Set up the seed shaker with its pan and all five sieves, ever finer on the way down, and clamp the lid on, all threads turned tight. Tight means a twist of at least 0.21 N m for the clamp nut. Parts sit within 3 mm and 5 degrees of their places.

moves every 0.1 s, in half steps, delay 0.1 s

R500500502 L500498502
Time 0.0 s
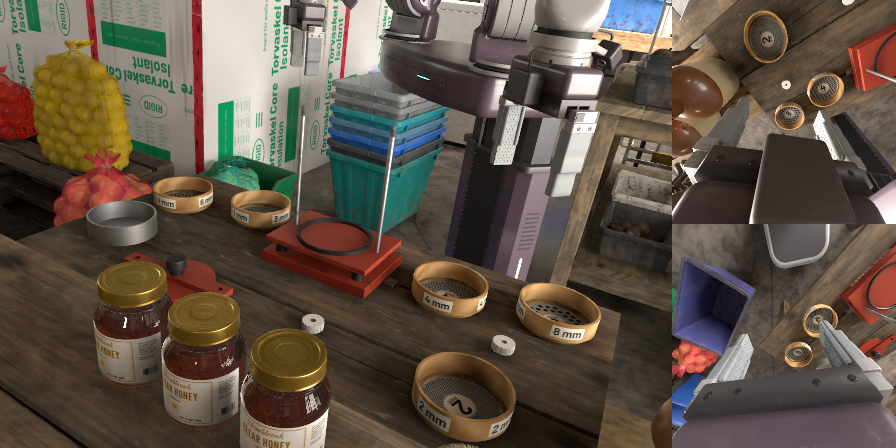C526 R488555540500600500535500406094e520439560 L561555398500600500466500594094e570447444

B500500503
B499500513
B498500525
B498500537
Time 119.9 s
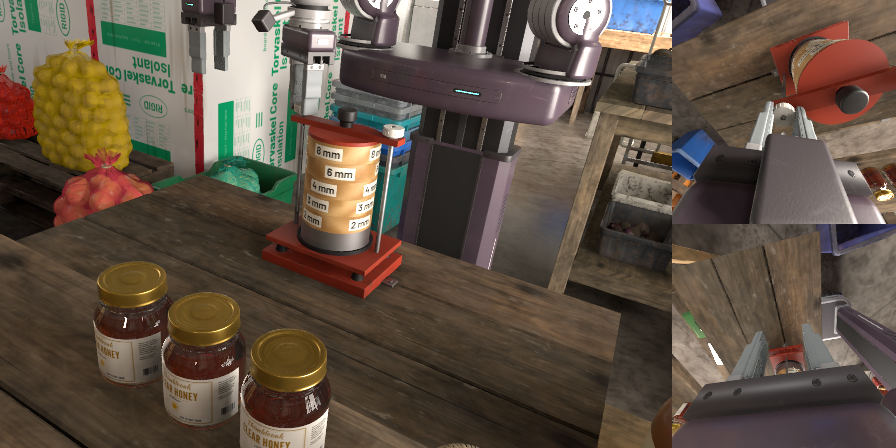C526 R445555511500600500551500586050e487443527 L491560474500600500542500409032e546459482

hold
hold
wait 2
L502498502500452500500
L502498502500402500500
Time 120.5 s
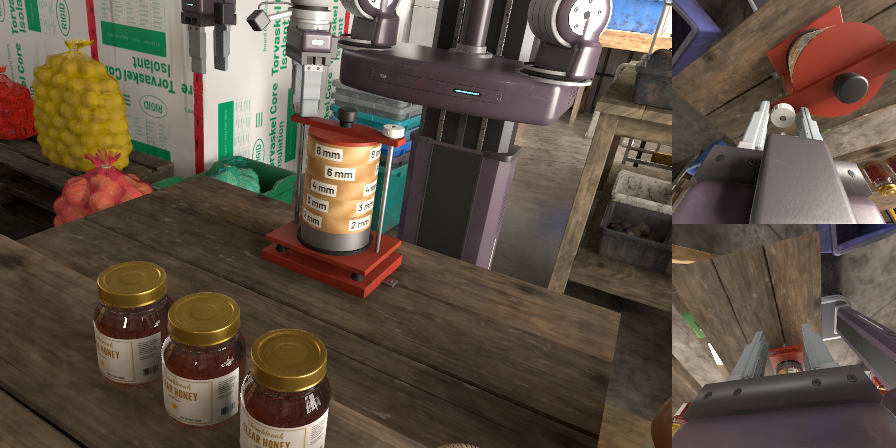C526 R445555511500600500551500586050e487443527 L491560474500600500538500407041e545460481

L504498500500386502500
L504498500500386502500
L502498502500384500500
L502498502500384500500
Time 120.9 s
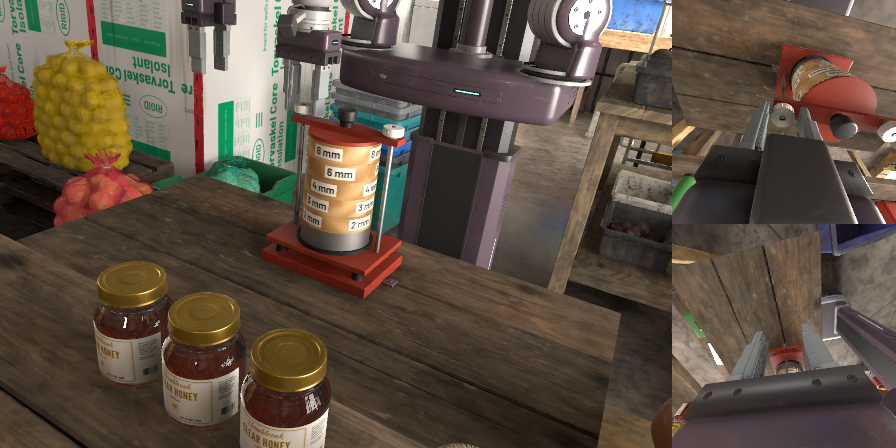C526 R445555511500600500551500586050e487443527 L491560474499600500591501458041e546459481

L502498500500384500500
L502498500500384500500
L504498500500384500500
L504498502500384500500
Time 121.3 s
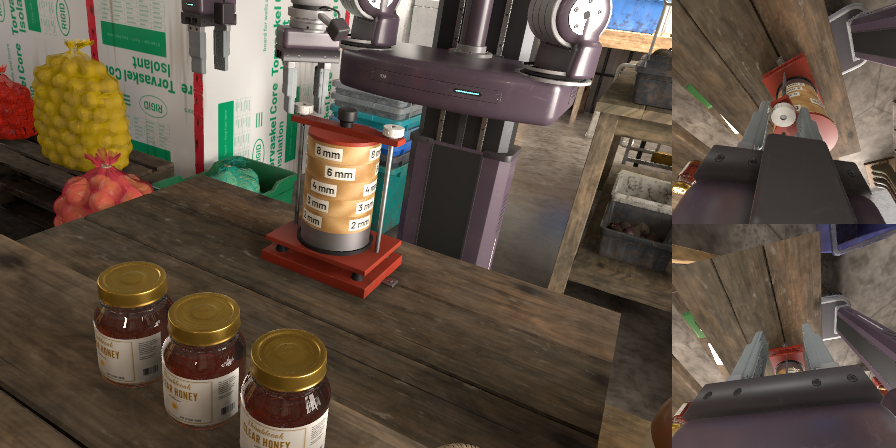C526 R445555511500600500551500586050e487443527 L491560474499600500584501555041e546459481

L502498502500384500500
L502498500500386500500
L504500500500386500500
L504500500500384500500
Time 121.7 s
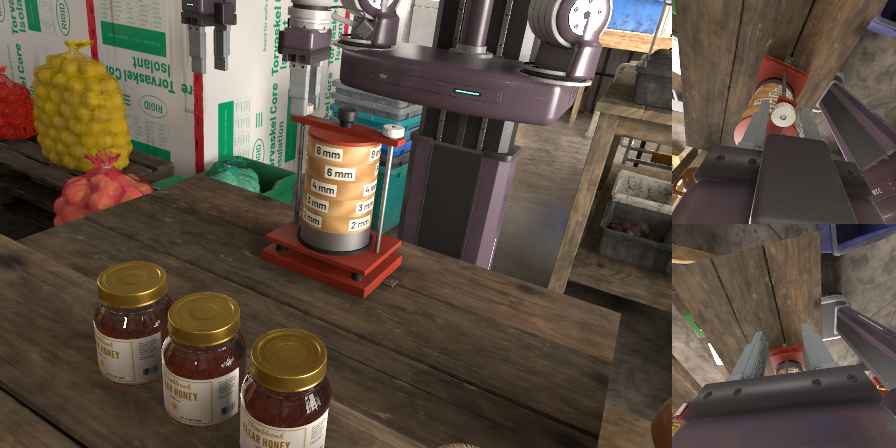C526 R445555511500600500551500586050e487443527 L491560474500600500510500599041e546459482

L502498502500384500500
L502498502500384502500
L504498500500384502500
L504498500500384500500
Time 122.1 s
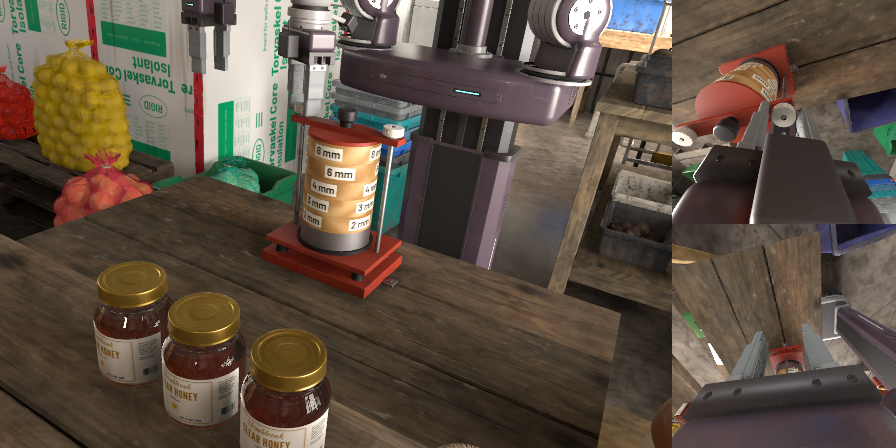C526 R445555511500600500551500586050e487443527 L491560474499600500429500571041e546459482

L502498500500384500500
L502498502500384500500
L502498502500382500500
L502498500500384502500
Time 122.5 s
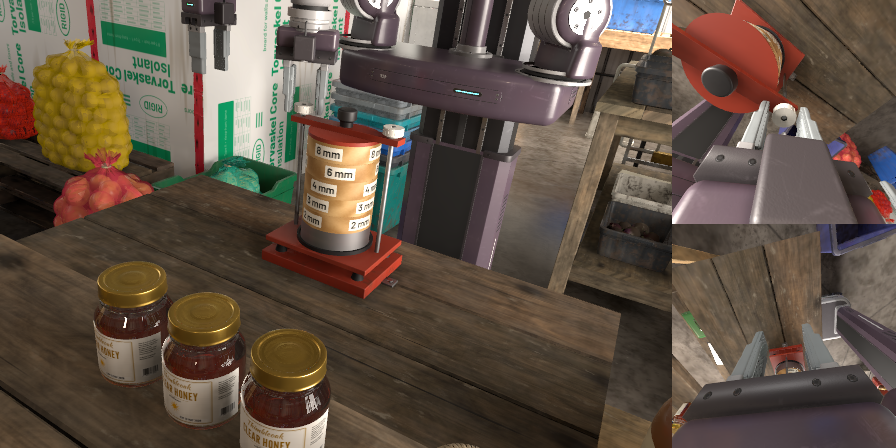C526 R445555511500600500551500586050e487443527 L491560474500600500400500500041e546460482

L504498500500384502500
L504498502500386500500
L502498502500384500500
L502498500498394500460
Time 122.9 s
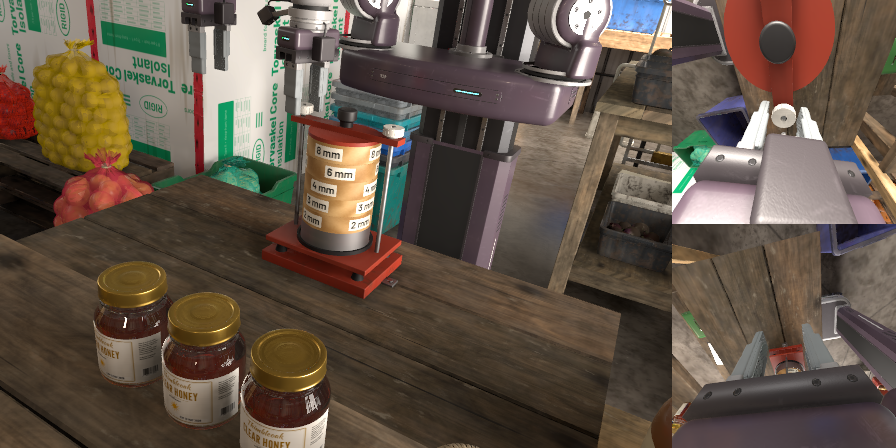C526 R445555511500600500551500586050e487443527 L491560474500600500447500415041e546459481

L502498500498436500500
L502498500500476502500
hold
hold
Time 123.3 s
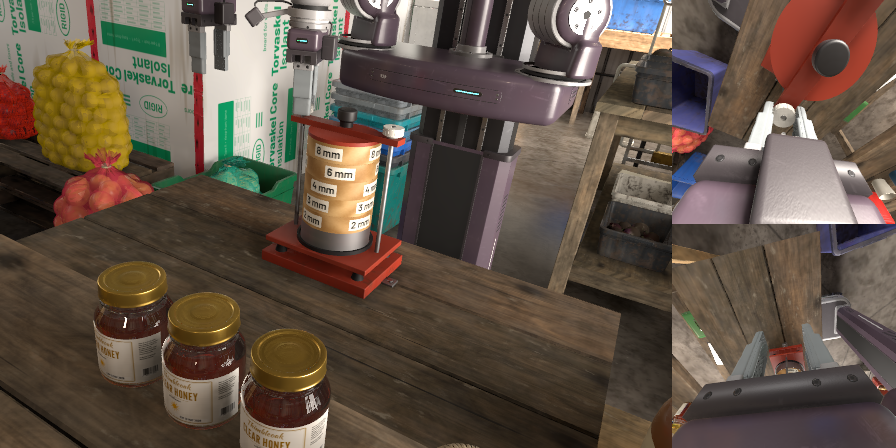C526 R445555511500600500551500586050e487443527 L491560474500600500484500401031e546459481

L502498500500550500500
L502498500500600500500
L502498500500616500500
L502498502500614500500
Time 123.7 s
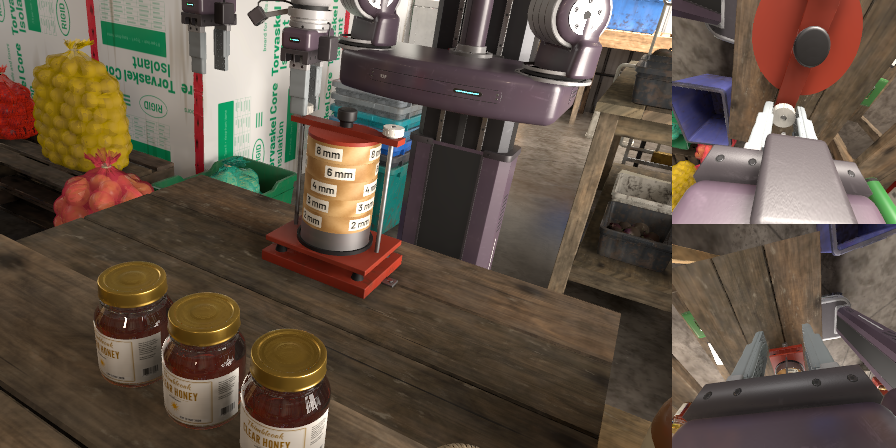C526 R445555511500600500551500586050e487443527 L491560474499600500440500420031e546459481

L504498502500616500500
L504498502500616500500
L504498502500616500500
L504498502500614500500
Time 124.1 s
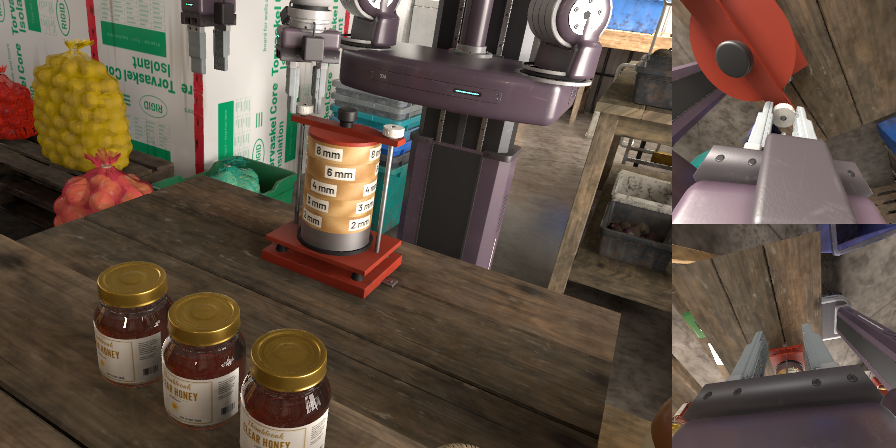C526 R445555511501600500551500586050e487443527 L491560474499600500400499496031e546459481

L504498502500616500500
L504498502500618500500
L504498502500616500500
L506498502500616500500
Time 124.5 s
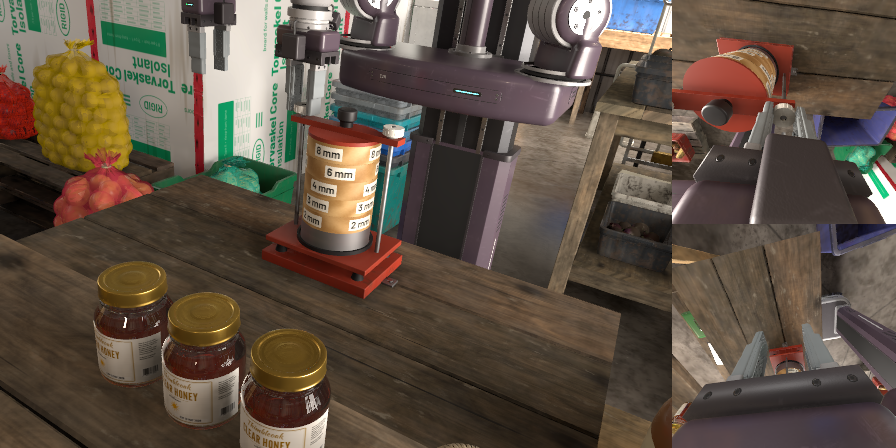C526 R445555511501600500551500586050e487443527 L491560474499600500434500576031e546459481

L506498502500614500500
L506498502500614500500
L506498500500618500500
L506498500500618500500
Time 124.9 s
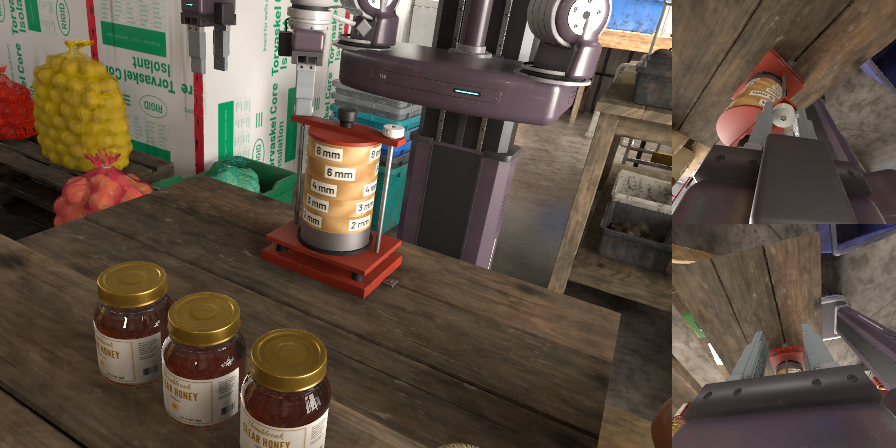C526 R445555511501600500551500586050e487443527 L491560474499600500517500599031e546459481

L506498500498616500500
L506498500500614500500
L506498500500616500500
L506498500498618500500
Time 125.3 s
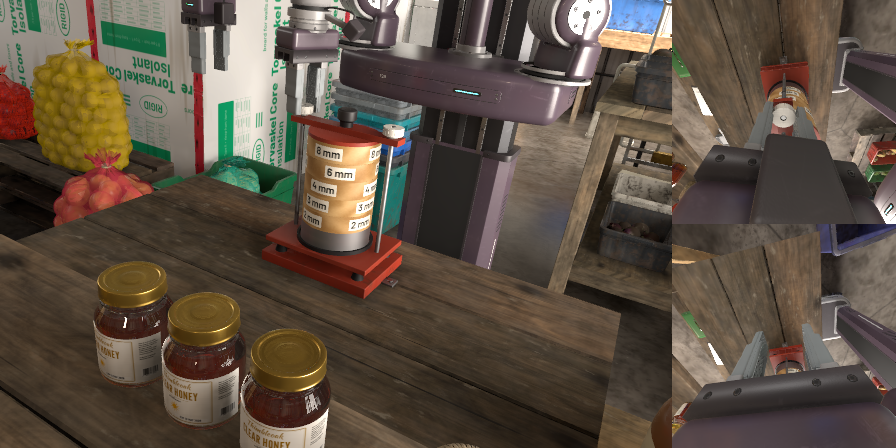C526 R445555511501600500551500586050e487443527 L491560474499600500581500558031e546459481

L504498500498616500500
L504498500498614500500
L504498500500616500500
L504498500500616500500
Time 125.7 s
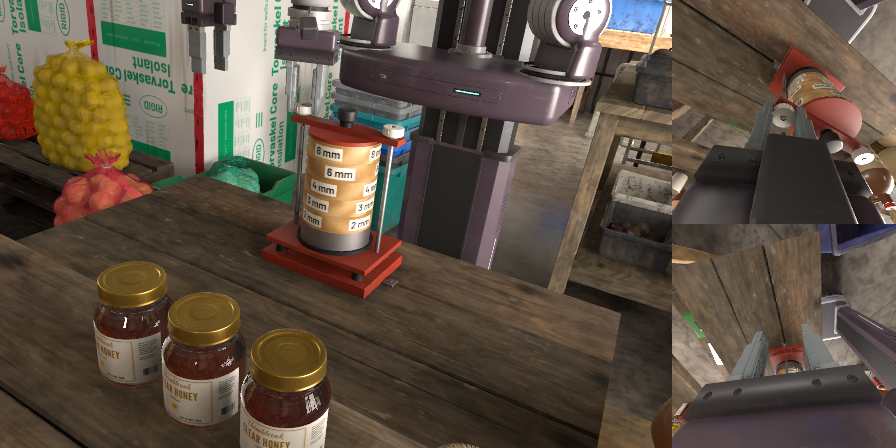C526 R445555511500600500551500586050e487443527 L491560474499600500593501463031e546459481

L504498500500614500500
L504498500500606500510
L504500500500566500500
L504500500500524500500
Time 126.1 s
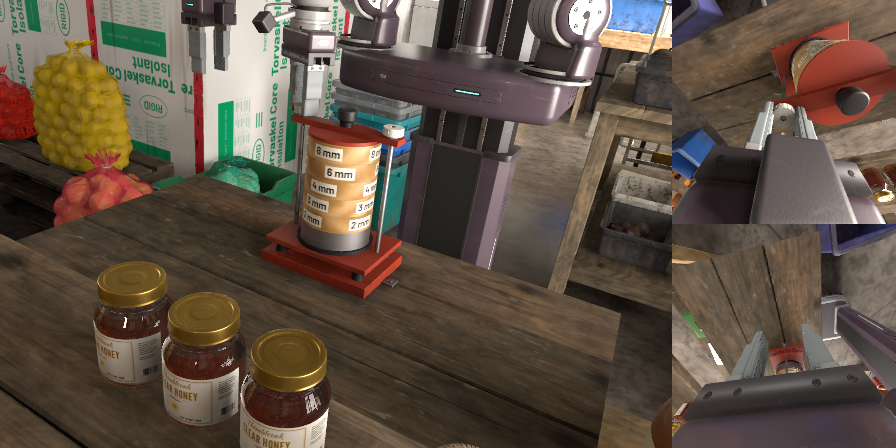C526 R445555511500600500551500586050e487443527 L491560474500600500537500407040e546460481

L502498500
hold
hold
hold
hold
